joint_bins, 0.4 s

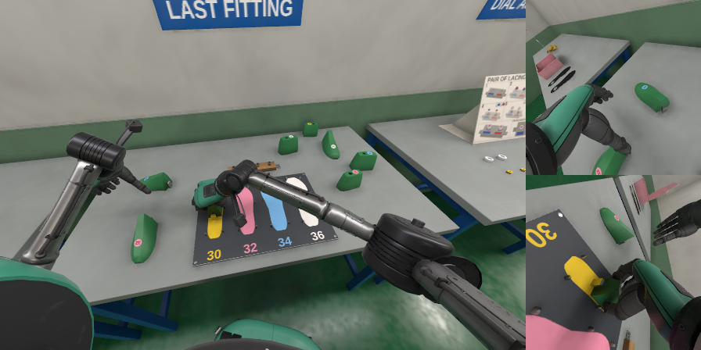R joints 61 -2 -77 76 64 -51 -50, 419 249 888, 37 16 -91, -37 93 1, 39, tips 15 18 124, 21 72 126, 4 72 125, -13 66 122, -28 67 110. L joints -2 41 19 128 8 -113 84, 379 471 978, 21 -1 -98, -7 -100 -1, 96, tips 15 11 123, 21 -104 125, 4 -105 125, -12 -106 122, -28 -104 103. Torso joints 296. Base. Camera 115 16 1355, 70 15 -69, 19 -98 -1

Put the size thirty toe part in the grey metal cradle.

128 128 128 128 128 128 128 117 128 113 131 128 138 130 128 134 129 128 131 128 128 131 128 123 125 125 127 124 134 131 242 128 127 128 128 129 128 128 129 128 128 129 128 128 128 128 128 128 128 128
